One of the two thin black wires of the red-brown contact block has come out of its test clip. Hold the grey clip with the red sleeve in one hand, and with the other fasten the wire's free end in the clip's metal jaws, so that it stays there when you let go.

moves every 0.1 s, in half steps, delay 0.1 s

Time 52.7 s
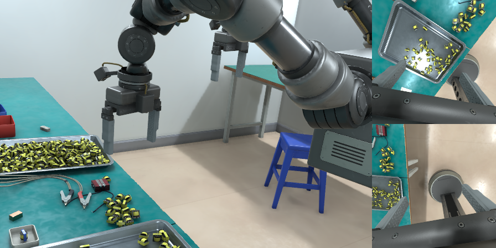C518 R535556534500600500566500575110e601474551 L478581448500600500566500575110e510492398

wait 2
L498500498
L495500492502498500500
L491500487506496501500
L486500481508494501500
L482502473510494501500e513516465
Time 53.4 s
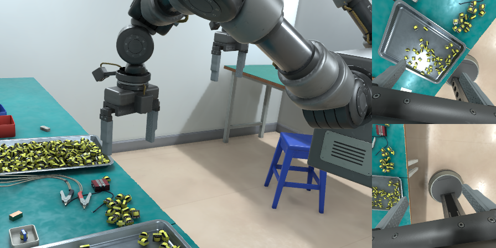C518 R535556534500600500566500575110e600474551 L477581447500600501565499576110e510493396

L479504470512494501500e515518463
L479508468514494501500e516526454
L477512464516494501500e514538451
L475518462516492501500e514546447
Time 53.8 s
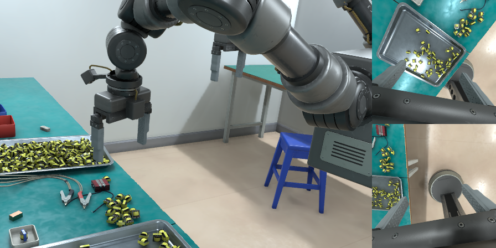C518 R535556534500600500566500575110e601474551 L473582441499600510562493578110e513497388

L475524462518492500500e514554447
L475532466520494500500e512562449
L475540470522496500500e510570451
L476548478522498500500e504576457
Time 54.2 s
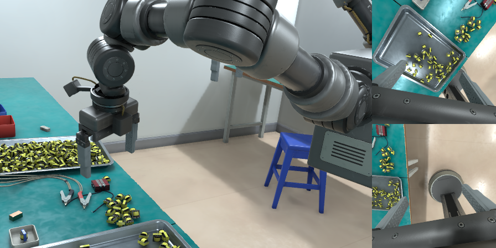C518 R535556534500600500566500575110e601474551 L468586434499598522558483579110e515508378

L477558488524500498500e499582466
L480564500524504498500e494590474
L479570514524506500500e491594483
L480572530522510500500e482596496
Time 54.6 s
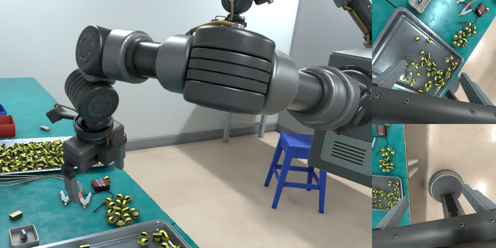C518 R535556534500600500566500575110e600474551 L463598432500592539559468574110e515528370

L480574546520514500500e471592512
L481572562520518502500
L480568576518520504500e463586535
L481562588517524507500e456572548
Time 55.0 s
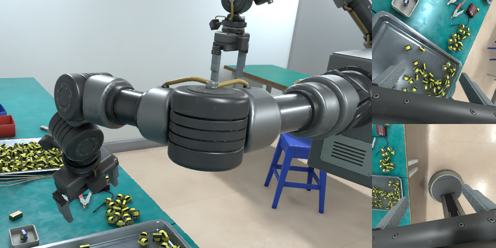C518 R535556534500600500566500575110e601474551 L460611439504586551564459565110e511542372

L478550602513528509500e447558567
L479542610511532511500e446546577
L480534618509536515500e445534585
L479522614505536518500e447518589
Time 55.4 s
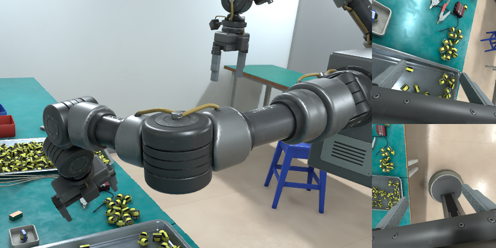C518 R535556534500600500566500575110e601474551 L456623461511581558579457545110e499556388

L479508612502538522500e446504595
L479498608498540524500e454492598
L484494600494546529500e458476598
L494496591489554531500e460466604
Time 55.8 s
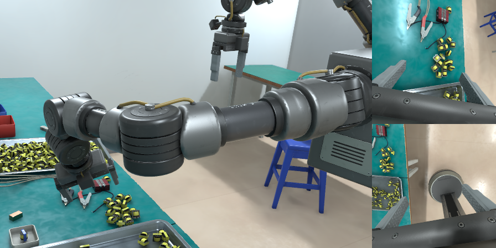C518 R535556534500600500566500575110e600474551 L452624482514582556593469521110e489555407

L506500572485564533500e466460599
L514504553481570532500e476456596
L515502535477572532500e480450592
L508496521476568530500e487446583
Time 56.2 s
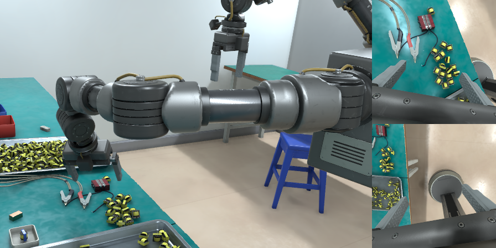C518 R535556534500600500566500575110e600474551 L453624494517589543598488487110e485549422

L499488510476562528500e494444575
L492484503476558524500e498448572
L486474499478552522500e501450564
L481472494480546520500e504452554
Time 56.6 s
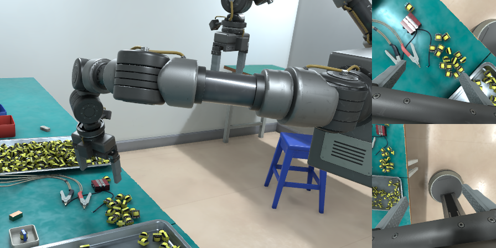C518 R535556534500600500566500575110e601474551 L453622497512597519582501443110e483536440

L481470492481538518500
L483472491483532515500
L483474493485526513500
L485478493489520509500
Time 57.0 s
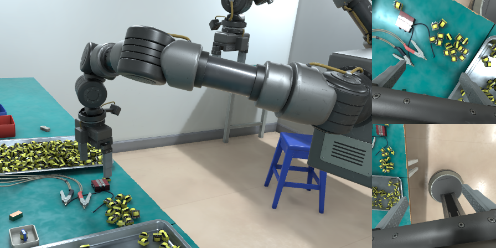C518 R535556534500600500566500575110e601474551 L449617496504600506565502424110e484529447

L489482493491514507500
L494490497
L498496498e503488508
Le502490502
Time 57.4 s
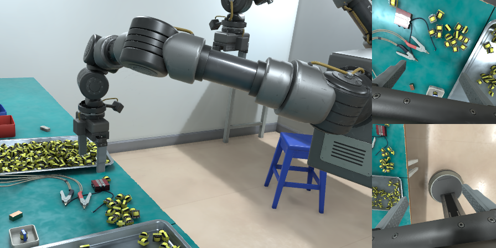C518 R535556534500600500566500575110e601474551 L447614495500600500558500419110e485527449

hold
hold
hold
R500502500 L500504500
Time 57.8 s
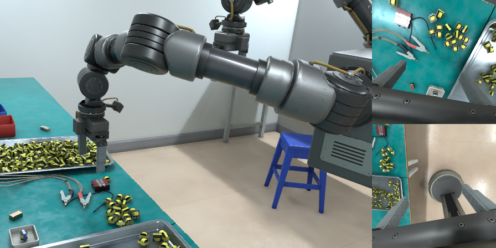C518 R535556534500600500566500575110e601474551 L447614495500600500559500419110e485526450

R502512500e500512500 L500512500e500516500
R502528500e500528500 L500528500e500530500
R500544500e500542500 L500542500e500544500
R498554500e496550502 L500554502e500550500
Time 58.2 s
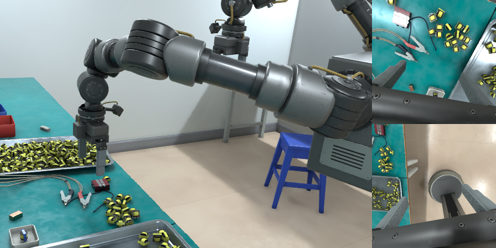C518 R535560534500600500566500575110e600477551 L447617494500600500559500419110e485529450

R500556500e496550502 L500556502e500552500
R500550500e498548502 L500550500e500548500
R500544502e500544500 L500544500e500546500
R502544500e500544500 L502542500e500544500
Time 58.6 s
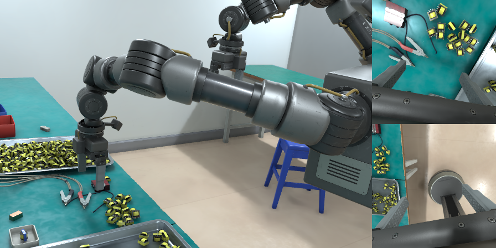C518 R535570534500600500566500575110e600486551 L447628495500600500559500419110e485538450

R502544500e500544500 L502544500e500544500
R500544500e500544500 L500544500e500544500
R500544500e500544500 L500544500e500544500
R500544500e500544500 L500542500e500544500
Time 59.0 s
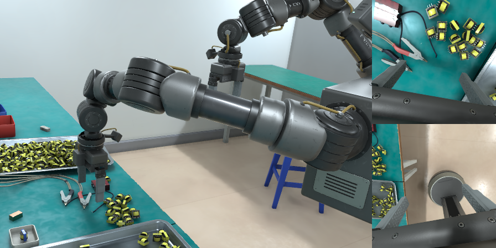C518 R535579534500600500566500575110e600495552 L447637495500600500559500419110e485547450

R502542500e500544500 L500542500e500544500
R500540500e502544500 L500540500e500542500
R500532500e504542496 L500534500e502538500
R500520500e506528496 L502520500e502526500
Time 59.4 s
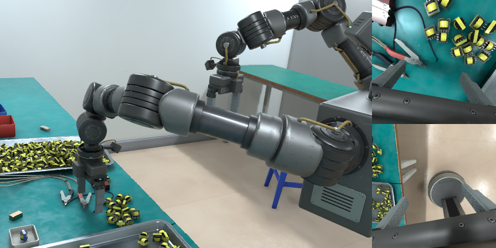C518 R535588534500600500566500575110e600505551 L447646495500600500559500419110e485557450

hold
L502498500
hold
hold
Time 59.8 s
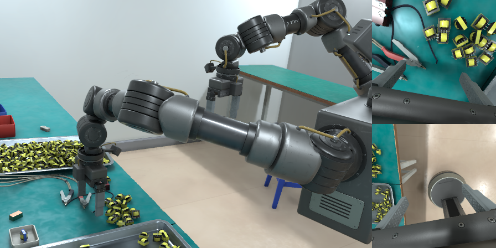C518 R535589534500600500566500575110e601507551 L447646495500600500559500419110e485559450

hold
L500502500500496500460
L502502498500494500460
L502502498500494500460
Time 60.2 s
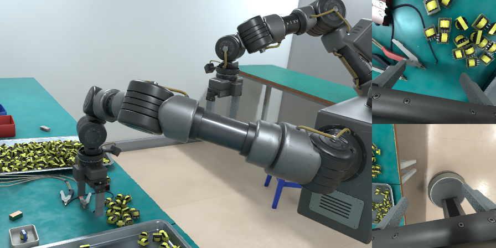C518 R535589534500600500566500575110e601507551 L447646495500600500560500420110e485559450

hold
L500504500500498500460
L500504500500500500460
L500504500500500500460
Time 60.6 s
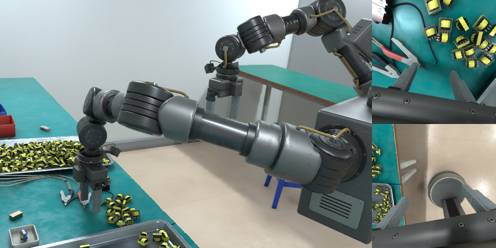C518 R535589534500600500566500575110e601507551 L447647494500600500562500421059e485559449

L500504500500500500461
hold
L500504500
L500504500
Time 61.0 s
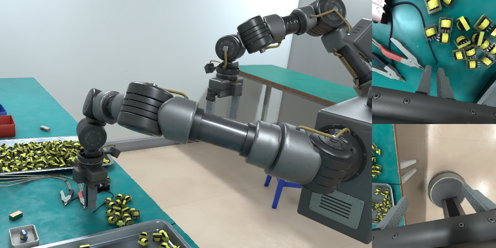C518 R535589534500600500566500575110e601507551 L447648494500600500562500421013e485560449

L502508500
L502514500
L502518500
L500520500
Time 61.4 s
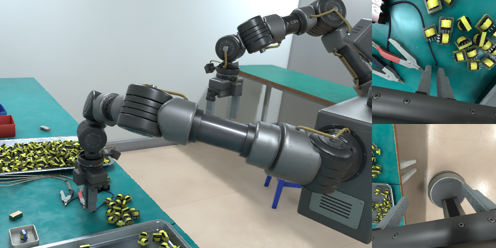C518 R535589534500600500566500575110e601507551 L447650494500600500562500421013e485561449

L500516500
L500510500
L500504500
L500502500
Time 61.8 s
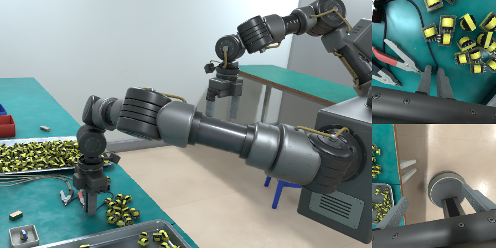C518 R535589534500600500566500575110e601507551 L447652494500600500562500421013e484563450

L500502500500500500487
hold
hold
hold
hold
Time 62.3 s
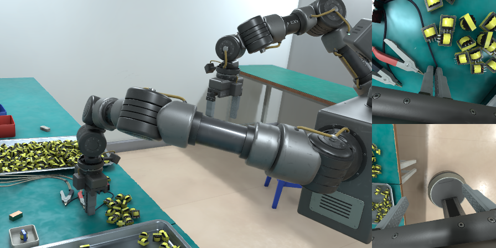C518 R535589534500600500566500575110e601507551 L447652494500600500562500421006e484563450

hold
hold
hold
hold
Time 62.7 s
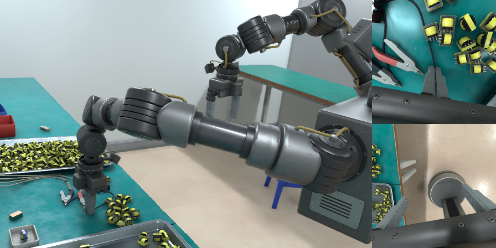C518 R535589534500600500566500575110e601507551 L447652494500600500562500421001e484563450

R492506499498522504460 L500500500
R484512497497546510460 L500498500500498500500
R472520496493578517460 L500494502500496500500
R465526493490600521460 L500488504500494500500
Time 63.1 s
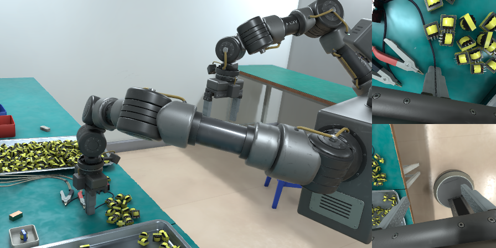C518 R532591533494600499584506554092e599509555 L447652494500600500563500422001e484562450

R461528491484610521460 L500482506500490502500
R459528491478614522460 L500480506500486502500
R459528491474614522460 L501478508500482500500
R459528493470614523470 L503476510500480500500
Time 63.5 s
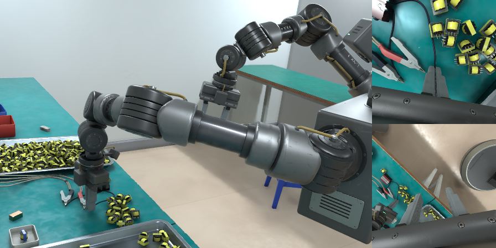C518 R525596532480598497598520491041e596515562 L447649495500600500568500426001e485561450

R461528491464610521500 L505474512500478502500
R459528491458610522500 L507474511500478502500
R459526491453608520500 L505474514502476502500
R459526493449606518500 L505474516502474502500
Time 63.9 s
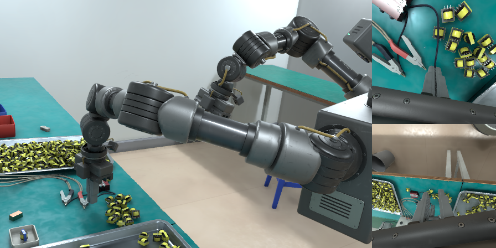C518 R517601530463593494561520423018e592525571 L448644497499600501578501437001e485559450

R459526493445604517500 L507474513500474500500e506478503
R461526491441602517500 L507474513500474500500e507474511
R461526491437600517500 L509474515500476502500e507476507
R461526491431598516500 L509478515502474502500e504484504
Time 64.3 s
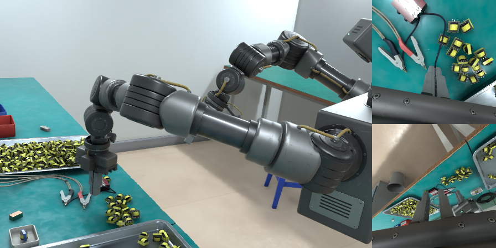C518 R508607529446584493488484402018e586540579 L449639501497600501589503454001e486555452

R461526491427594516500 L511482515502474502500
R461526491423590514500 L513486517500474502500
R461526491419586515500e488580521 L518488519500476502500e505484510
R461524493417584515500 L520492520500476502500e505486512
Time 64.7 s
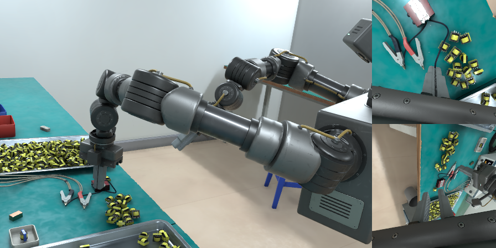C518 R502611527434575491446444437018e584551582 L451636503496600501595504468001e486553452

R463524493415580513500 L522494520500476502500e504490506
R461524491409576514500 L522496520500476502500e503496510
R461526493407572512500 L522498520500476502500e503494514
R461524493403568512500 L522498520500476502500e505488516
